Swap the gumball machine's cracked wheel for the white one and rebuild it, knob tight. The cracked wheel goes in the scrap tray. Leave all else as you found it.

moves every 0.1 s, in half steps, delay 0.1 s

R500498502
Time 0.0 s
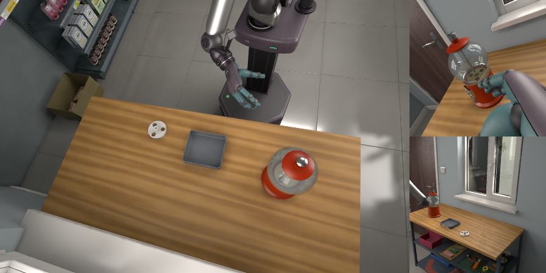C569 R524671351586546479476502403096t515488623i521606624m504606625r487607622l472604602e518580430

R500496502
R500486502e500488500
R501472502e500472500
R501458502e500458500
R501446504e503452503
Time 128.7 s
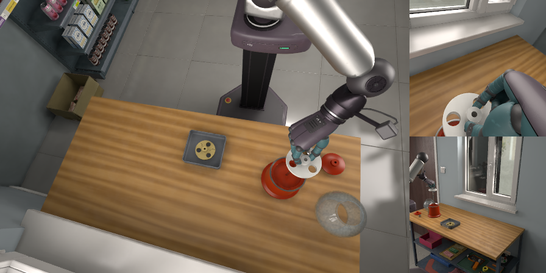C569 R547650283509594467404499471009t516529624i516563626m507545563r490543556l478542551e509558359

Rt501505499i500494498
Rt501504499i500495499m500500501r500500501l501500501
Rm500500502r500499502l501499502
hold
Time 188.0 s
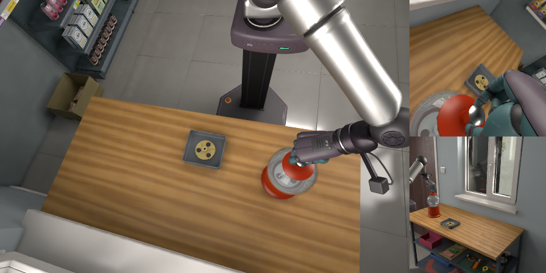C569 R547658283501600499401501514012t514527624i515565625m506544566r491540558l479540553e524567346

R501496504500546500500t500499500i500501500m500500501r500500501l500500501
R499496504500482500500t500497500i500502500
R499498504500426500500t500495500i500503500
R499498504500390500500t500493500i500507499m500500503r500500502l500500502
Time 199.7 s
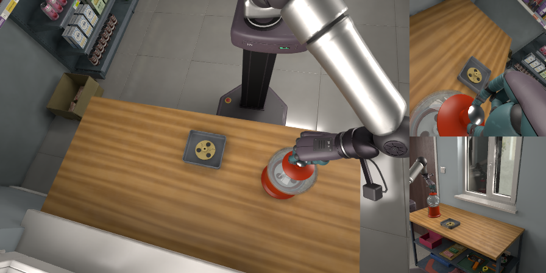C569 R547658283500600500402500522011t511529624i518565625m506545563r490543556l478541551e525569344

R498498501500506500500
hold
Rt517531486
Rt514526491i501475490
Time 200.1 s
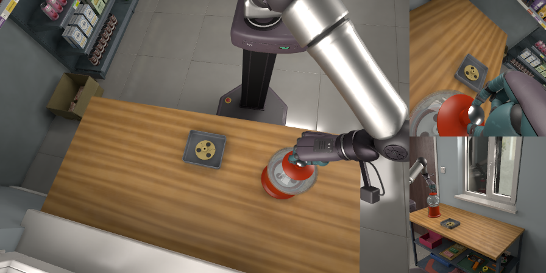C569 R547658283500600500403500525011t512529624i518565625m506545563r490543556l478541551e526570343

Rt506510498i500491498
Rt500499500i501501500
R499498504t501498500i501503500
Rt501496500i501505500
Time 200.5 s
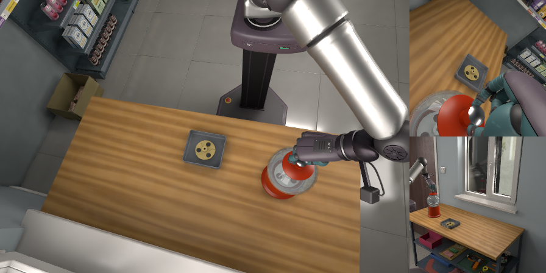C569 R547657283500600500403500525014t510527624i518566625m506545563r490543556l478541551e526570343

Rt503488500i499512500m500499505r500498504l501498502
Rt504488500i498510500m500498507r500499504l500498505
Rt503493500i497505500m500498508r500497504l500499504
Rt502499500m500500506r500499505l500500503
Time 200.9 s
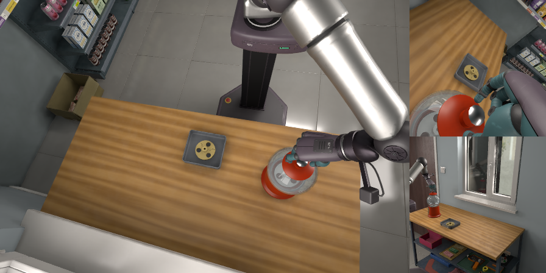C569 R547657283500600500403500526030t514516624i517577625m506543568r490541560l478539554e526570343

Rr500499505
R499494504t501496501i500505500m500501502r500501503l500500502
R499474504t500487501i500514500r500500502
R499450506t500488500m500500501l500500502
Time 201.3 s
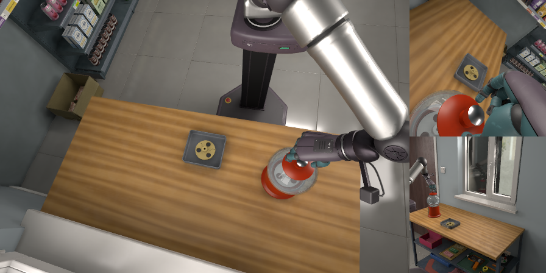C569 R547657283500600500403500526034t515513625i515580626m506544573r490540565l478539557e526570343

R494426523490500498500
R492412548480498497500
R490412576470498497500l501500501
R490420592466498498500
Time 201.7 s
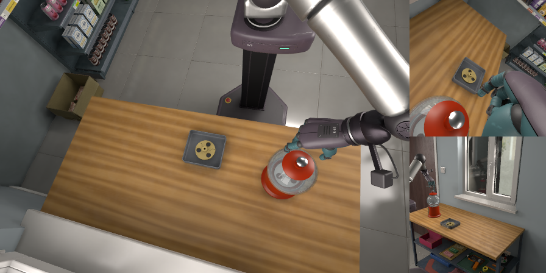C569 R546644287501600492403503525049t515503624i515591625m506544574r490540566l478539559e524562350

R489440586467498498500
R492456566476498498500
R495476538486500499500
R496488517
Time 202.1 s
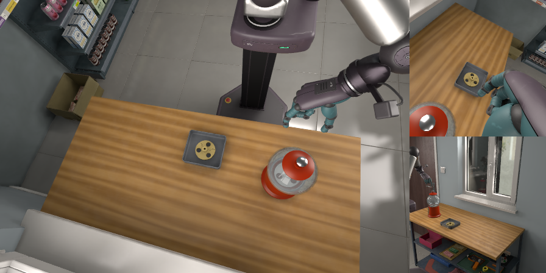C569 R545633301503596473403509522050t515503624i515591625m506544574r490540566l479539559e521546372

hold
hold
hold
hold
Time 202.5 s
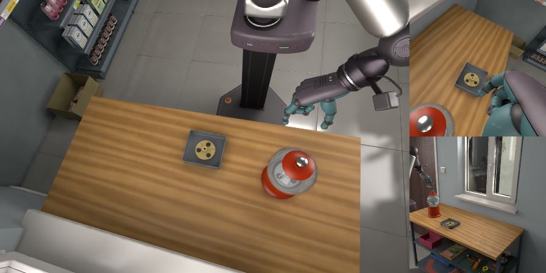C569 R545632302503596472403509523050t515503624i515591625m506544574r490540566l479539559e521545375

hold
hold
hold
hold
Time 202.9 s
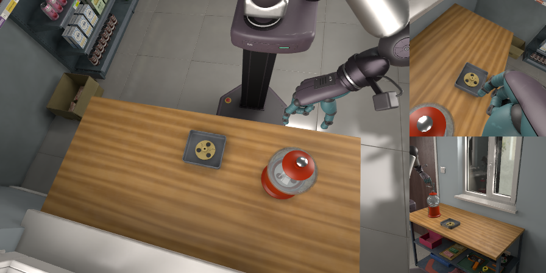C569 R545632302503596472403509523050t515503624i515591625m506544574r490540566l479539559e521545375

hold
hold
hold
hold
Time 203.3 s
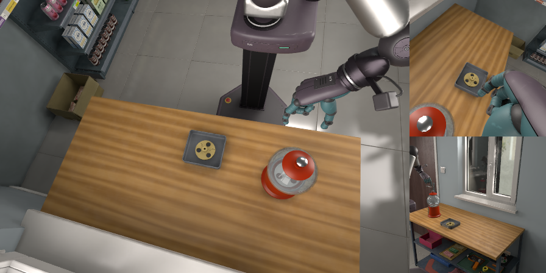C569 R545632302503596472403509523050t515503624i515591625m506544574r490540566l479539559e521545375

done
